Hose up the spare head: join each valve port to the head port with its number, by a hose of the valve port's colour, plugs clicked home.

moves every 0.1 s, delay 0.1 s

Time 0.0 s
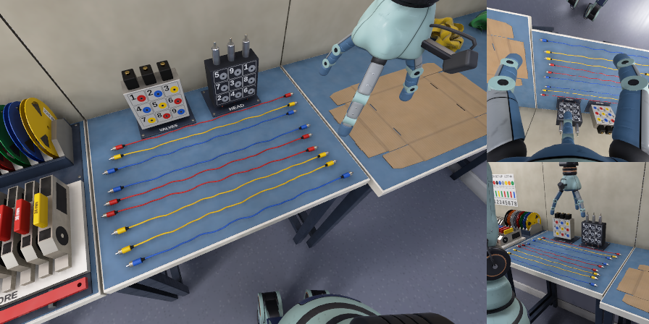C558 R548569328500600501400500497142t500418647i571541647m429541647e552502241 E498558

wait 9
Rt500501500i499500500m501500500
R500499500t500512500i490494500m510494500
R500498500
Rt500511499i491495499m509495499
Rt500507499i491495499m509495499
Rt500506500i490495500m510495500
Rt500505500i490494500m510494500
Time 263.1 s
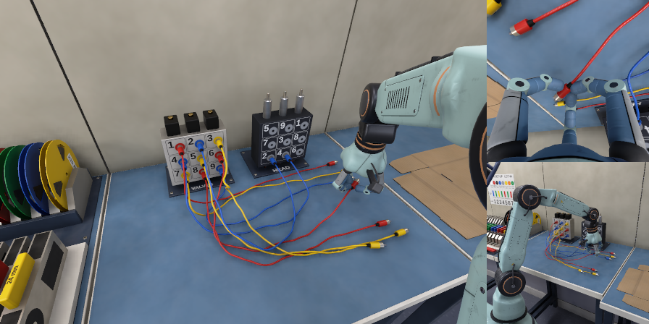C538 R568607364507598519413497549009t500485633i509508631m495509631e548515272 E482538

R482493516508473497500
R482495515508473497500
R483497515508472497500
R483498516508472496500
R483500516507473496500
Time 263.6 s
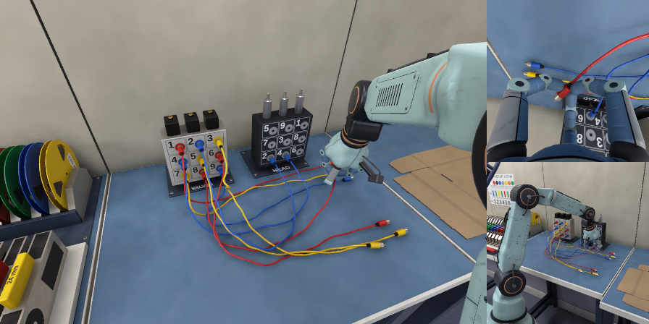C538 R559604372500594533400499504009t500485633i509508631m495509631e547515270 E482538

R482502516507473497500t500509495i495495496m502493496
R482503518508473497500t500508496i496495497m502493497
R483506520507476497500t500509495
R485511523505481498500i495494496m504492496
R487513523503488499500i495495496m503493496
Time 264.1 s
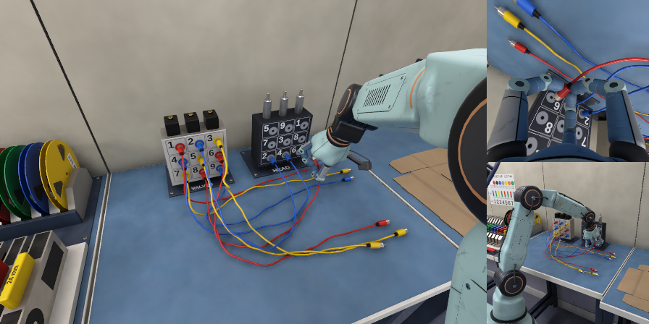C538 R549607384488590542411509455009t500485634i509508631m495509631e548518277 E482538

R492511518502495500500t500510494m504492495
R496508511t500508495i497496497m502494497
R498505506
hold
hold
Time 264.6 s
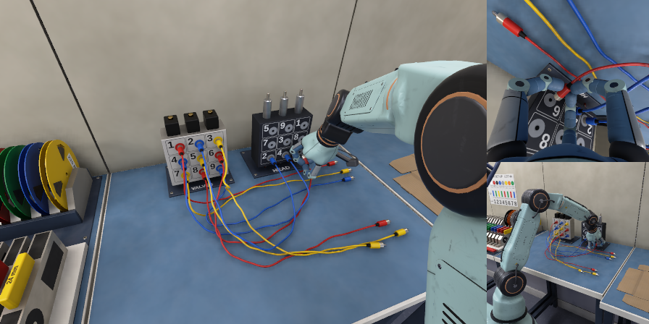C538 R546611390486589543414510451009t500485634i509508631m495509631e548521283 E482538

R500500500
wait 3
R500501504501498499500
R500502509502497499500
R499502509
R498501507501499500500
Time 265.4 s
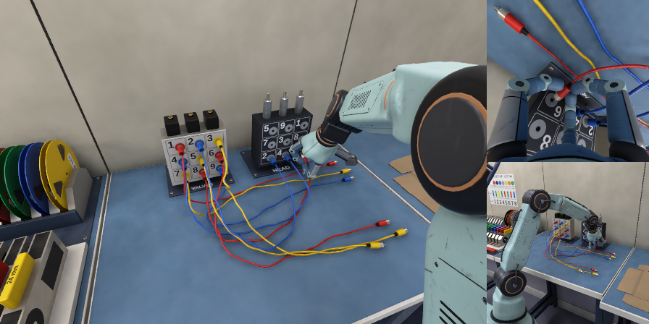C538 R546611392485589544415511449009t500485634i509508631m495509631e548522284 E482538

R498499505
R499499504
R499498503502501501500
R499496502503502502500t500509495i495495496m503492496
R499495501504502502500i493494496
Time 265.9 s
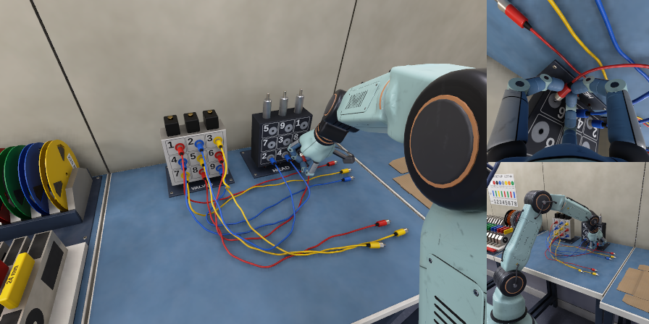C538 R545611394485588546415512449010t500485634i510508631m495509631e548522286 E482538

R498495501505502503500t500510494i493494495m503492495
R498494501506502504500
R498494501506503504500
R498494501506503504500
R498494501507503505500
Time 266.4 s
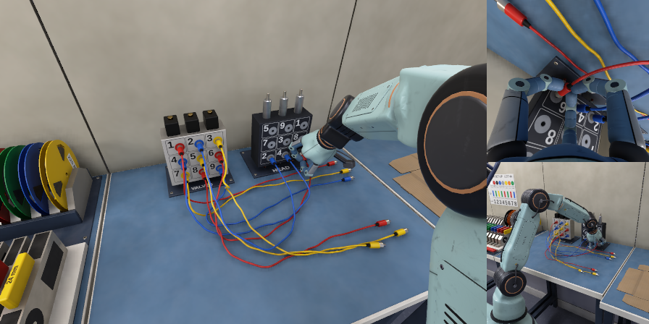C538 R545610394482582554412511454010t500485634i510508631m496509631e548520282 E482538

R498494501508503505500
R498494501507503504500
R499496501504503503500
R500498501502501501500
hold
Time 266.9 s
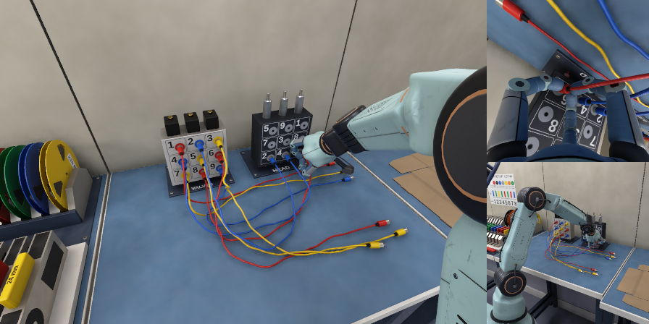C538 R545607393479575563409508460009t500484634i509508630m495509631e548518278 E482538

hold
R499499502t500513492i492493495m506490493
R498499502t500519486i484488487m514485484
Rt500525478i477484476m521482473
R497499502t500526478m521481473
hold
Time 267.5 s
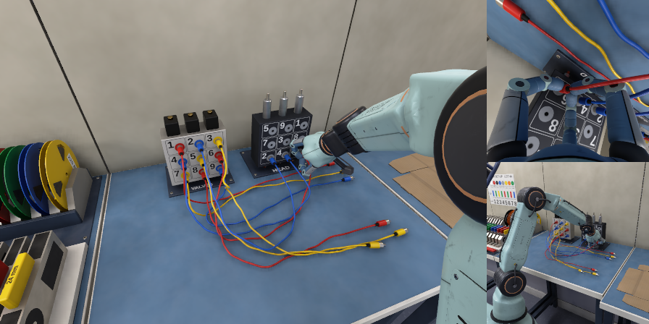C538 R545607394479574564409509460008t500484634i509506630m497509630e548518278 E482538

Ri476486476m519482475
hold
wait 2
R496500502501499501500
R495500505
R494500509501499500500
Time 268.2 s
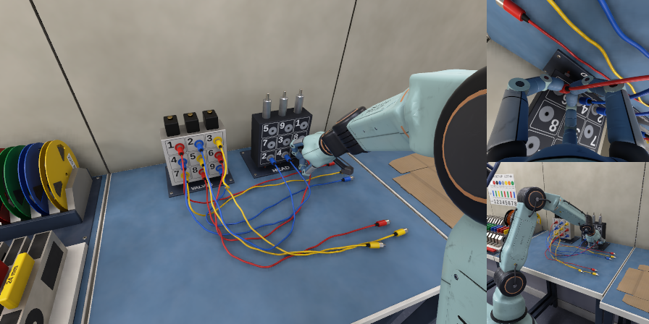C538 R544607394479574564408509461008t500484635i509506630m497509630e548518278 E482538

R493499512
R492499513i475485476m520482474
R493498512
R492499513
R492499513
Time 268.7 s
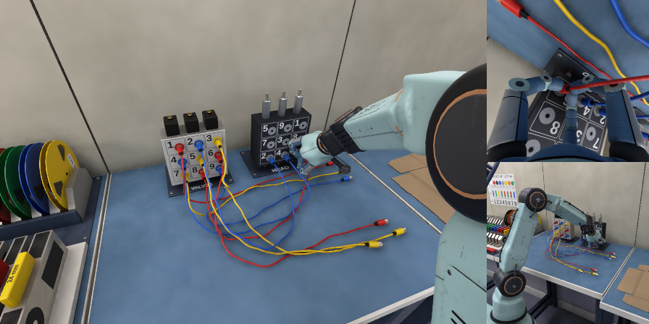C538 R544608396479574564408508461008t500485634i510506629m498509630e547519281 E482538

hold
hold
R494499507
R496499502
R497499501
R497499500
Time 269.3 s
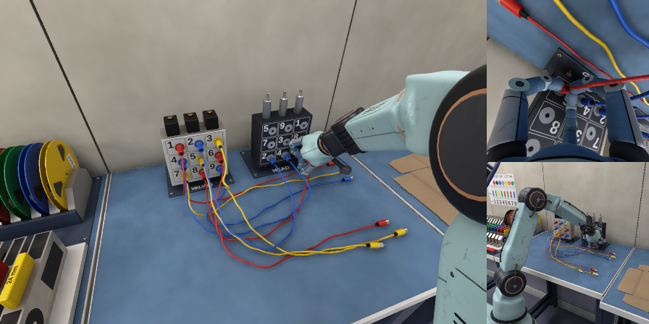C538 R544608395479573565408509461008t500484635i510506630m498508630e547519279 E482538

hold
Rt500527477i475485475m520482473
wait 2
Rt500525479i477486478m518485476
Rt500514489i488493490m507492489
R497498500t500500497i503501500m492502500
Rt500494499i509505503m485505502
Rt500494499i511505504
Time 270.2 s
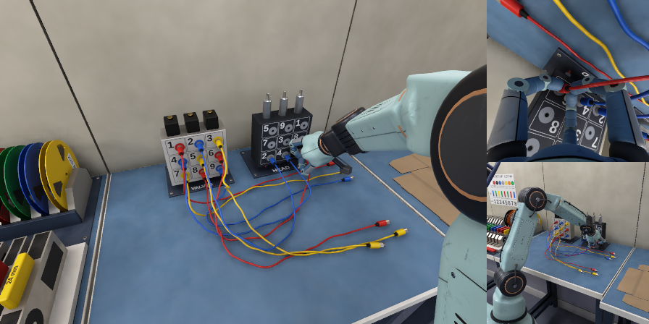C538 R544607395479573565409509460013t500481634i511507630m493509630e548519279 E482538

R498499500500500500500t500496498i510505503m489502502
Ri504502501m491502503
Rt500500499i500501500m490501503
Rt500501500i499499500m489501504
Rm488501504
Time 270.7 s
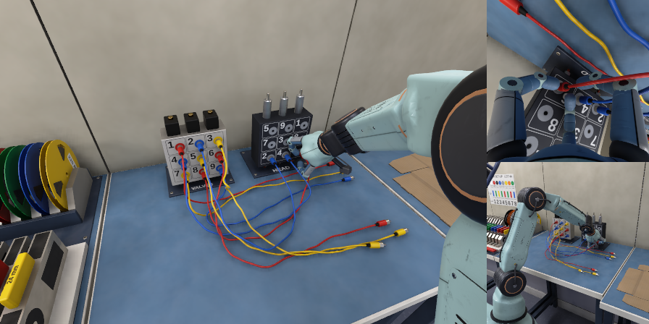C538 R543607395479573565409509460025t500478632i519511633m488511630e548518279 E482538

R500499501m488501505
R500499500i499500500m487500505
R501496496498501499500m487500505
R504490490495501499500m487499504
R507488485492505500500m490500503
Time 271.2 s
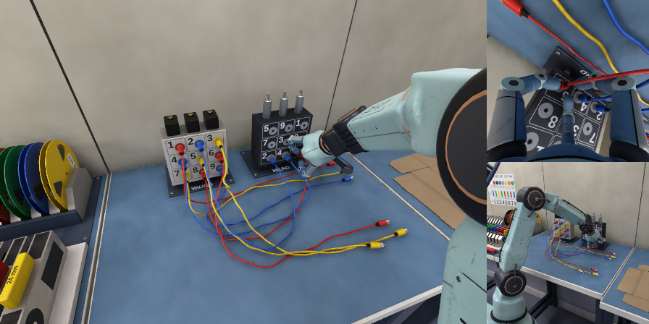C538 R544606393479574564409509460028t500479632i518511633m479511634e548518277 E482538

R512490484489513501500m499500500
R514495488487520502500m506500498
R514499494488523503500m508500497
R514502498489525504500
R514504499489526505500
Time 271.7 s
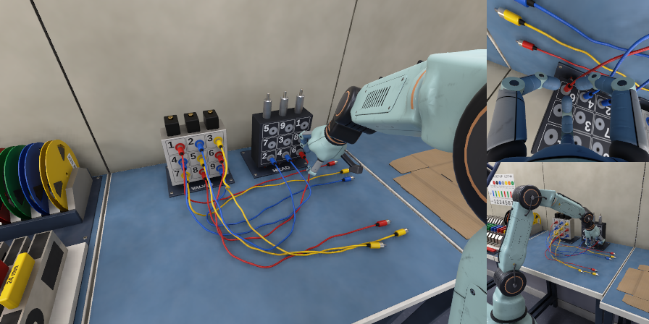C538 R551602387493585552401499488028t500479632i518511633m479511633e547516273 E482538

R513504500489526504500
R512504501489525504500m501500500
R512504501490525505500
R513504501490525505500
R513504501489525504500
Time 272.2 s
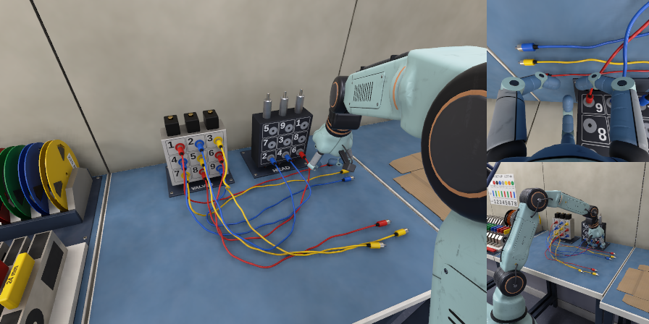C538 R558605386505594534407492537027t500479632i518511633m481511633e548520281 E482538

R513504502490525504500
R512505502490524505500
R513506501490524505500
R513509501490524504500
R512513501490523504500
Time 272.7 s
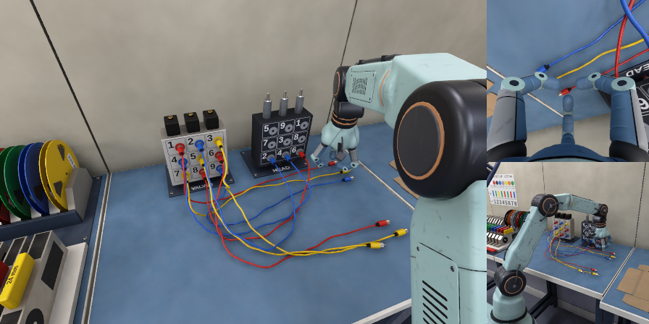C538 R566608386507599512435496576027t500479632i518511633m481511633e550527293 E482538

R509516501493517503500
R504518500497508501500
R500514499
R500506500
hold
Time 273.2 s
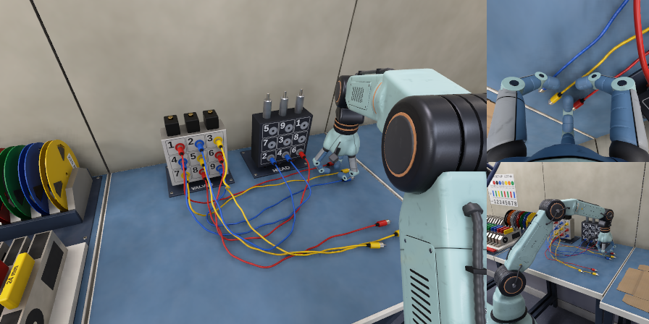C538 R568616386505600502452501588027t500479632i518511633m481511633e553533301 E482538

hold
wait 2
R491503503500501500500
R483507507500502500500
R489509507500502500500
R500509505
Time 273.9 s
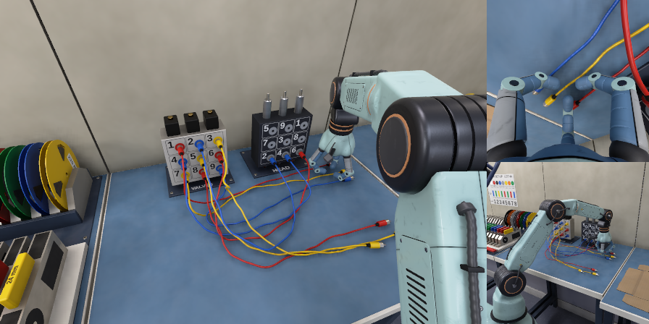C538 R565617388505600502453501588027t500479632i518511633m481511633e552535302 E482538

R510506505
R516502506
R518501505
R519500505
R518500506
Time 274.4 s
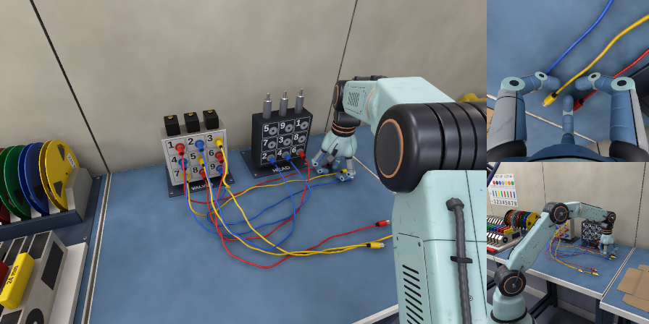C538 R570620390505600502454501589027t500479632i518511633m481511633e554538305 E482538

R518500506
R516500505
R514501504
R506502502
R497503500
